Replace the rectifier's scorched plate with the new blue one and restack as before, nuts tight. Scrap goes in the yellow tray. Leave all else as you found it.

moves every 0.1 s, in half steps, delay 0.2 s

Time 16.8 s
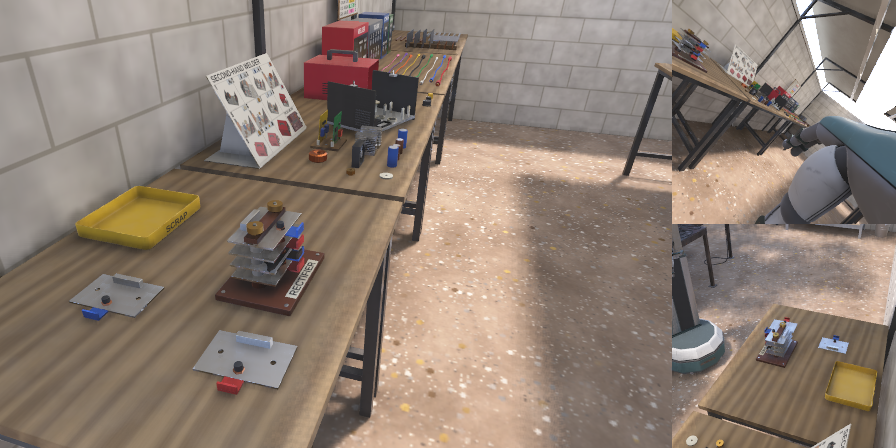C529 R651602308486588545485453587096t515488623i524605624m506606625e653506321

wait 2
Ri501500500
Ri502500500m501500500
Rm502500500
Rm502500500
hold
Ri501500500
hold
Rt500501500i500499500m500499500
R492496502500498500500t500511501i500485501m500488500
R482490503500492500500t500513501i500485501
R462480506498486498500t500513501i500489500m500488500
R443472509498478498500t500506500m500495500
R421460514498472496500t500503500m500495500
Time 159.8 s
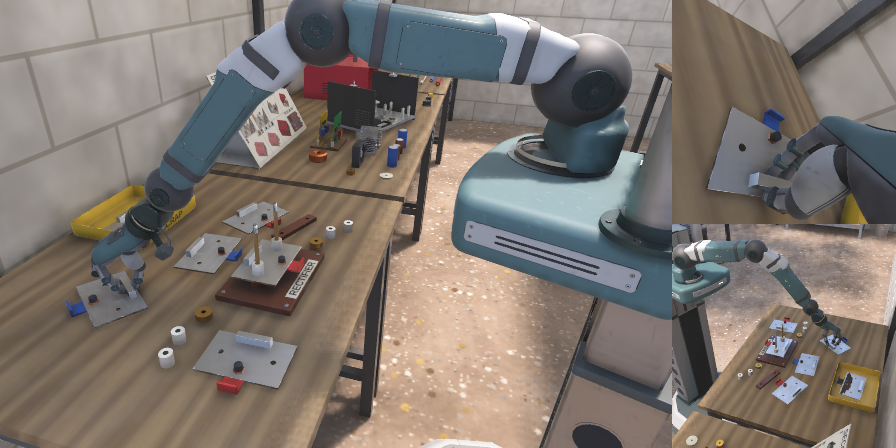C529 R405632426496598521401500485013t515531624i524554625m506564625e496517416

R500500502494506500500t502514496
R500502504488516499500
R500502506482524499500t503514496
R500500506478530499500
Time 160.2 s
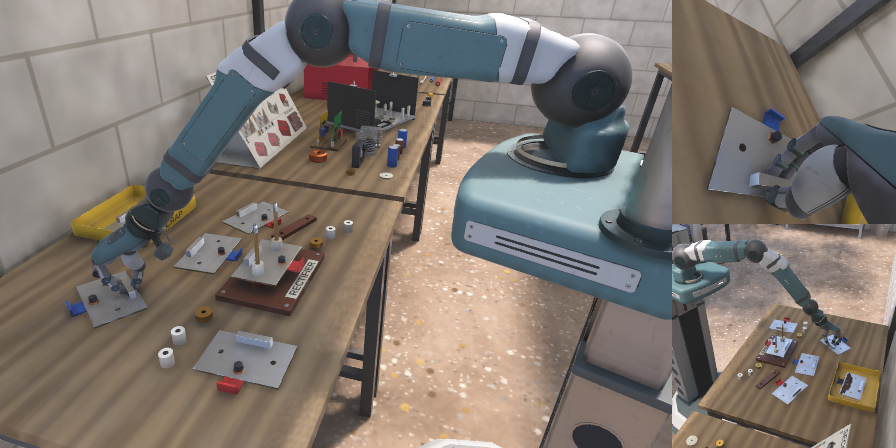C529 R405632426497598519401500488011t514533624i524553625m507563625e496517416

R500502506476534501500
R500502508476534501500
R500502508476534503500
R502502506476534505500
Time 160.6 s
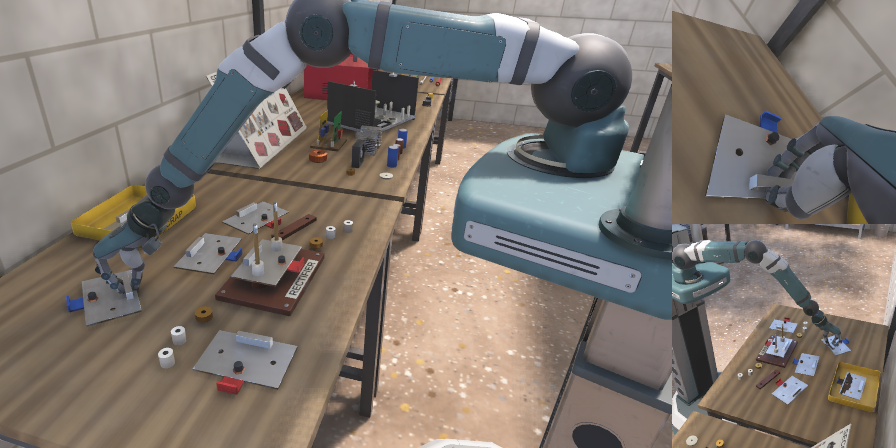C529 R405632426499600504400499509010t513533624i524553625m507563625e496518417

R502500506476534507500
R502502506478532507500t506514496i499495498
R502502506480528505500
R502500504486520503500
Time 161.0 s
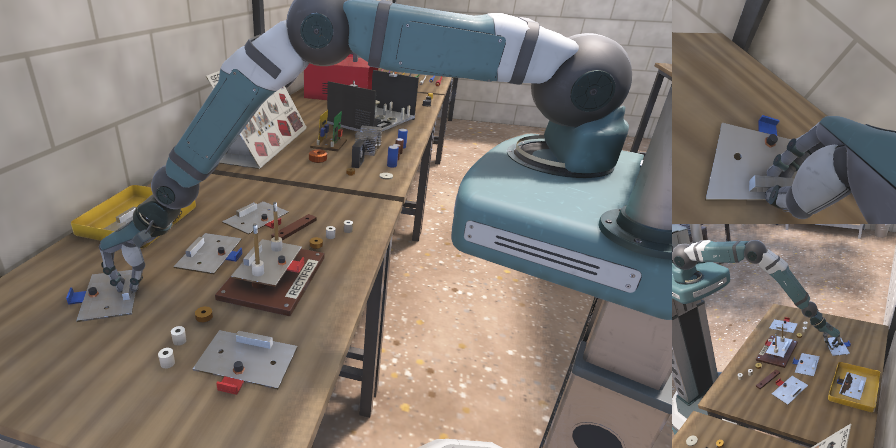C529 R405632427495599487405499532010t513533624i524553625m507563625e497517418

R502500502492512502500
hold
R500500500
hold
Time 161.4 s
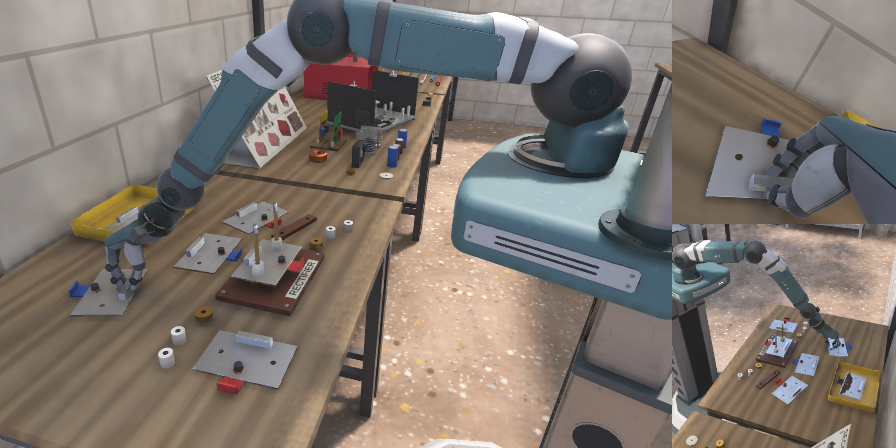C529 R405632427491597480410500543010t514534624i524554625m507563624e497517419

Rt504510497i498495498m499496499
Rt501503499i499498499m500499499
Rt499499500i500501500m500502500
Rt499497500i500503500m500504500
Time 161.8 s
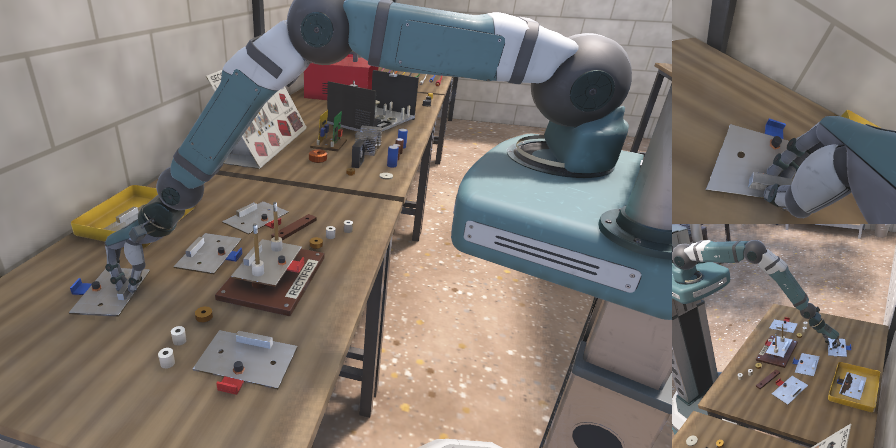C529 R405632427491597480410500543010t515534624i524554625m506562624e497517419

Rt500495500i500505500m500506501
Rt501485500i501520500m500515501
Rt501489500i500517500m500515501
Rm500514501
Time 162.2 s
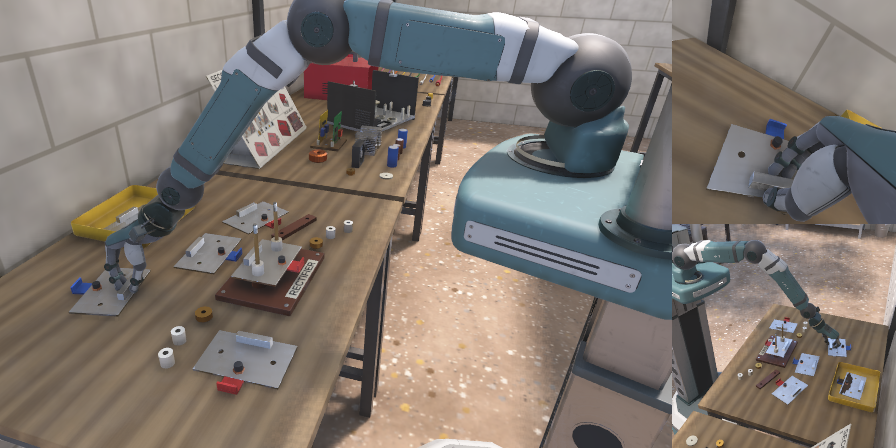C529 R405632427491597480410500544019t514529624i524559625m506567624e497517419

Rm500509500
hold
R500502500500500500500
Rm500501501
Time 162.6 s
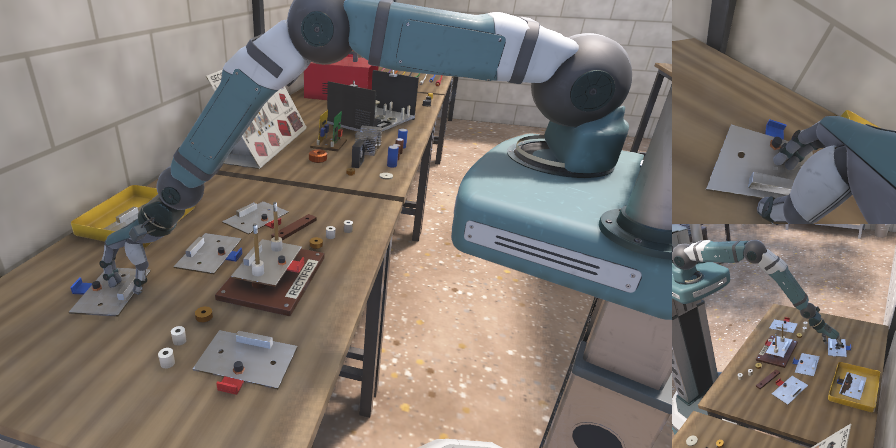C529 R405632427490597480410500544043t515520624i524574625m506582625e497517419

Rm500500501
Rm500499501
Rm500499501
R500502498500500500500m500498501
R502502498502496502500
R504504498506494504500m500497500
R504504498508490504500
